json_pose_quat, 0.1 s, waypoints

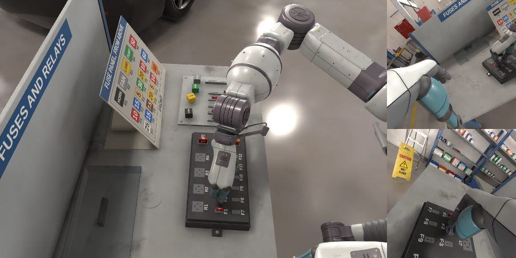R 665 -32 63, 3 10 -99, 26 96 10, 0, tips 21 49 153, 24 69 154, 9 56 79. L 501 247 288, 0 0 -100, -100 0 0, 119, tips 22 14 152, 30 -130 154, 6 -130 154. Camera 740 411 905, 1 -63 -77, -100 -4 1
{"right": {"position": [0.665, -0.032, 0.063], "rotation": [0.009, 0.130, 0.990, 0.049], "gripper": 0.000, "thumb": [0.021, 0.049, 0.153], "index": [0.024, 0.069, 0.154], "middle": [0.009, 0.056, 0.079]}, "left": {"position": [0.501, 0.247, 0.288], "rotation": [0.000, -0.707, 0.707, 0.000], "gripper": 0.119, "thumb": [0.022, 0.014, 0.152], "index": [0.030, -0.130, 0.154], "middle": [0.006, -0.130, 0.154]}}

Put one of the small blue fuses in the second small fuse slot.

{"right": {"position": [0.666, -0.032, 0.062], "rotation": [0.007, 0.132, 0.990, 0.047], "thumb": [0.022, 0.058, 0.150], "index": [0.025, 0.062, 0.152], "middle": [0.009, 0.056, 0.078]}, "left": {"position": [0.502, 0.248, 0.288]}}
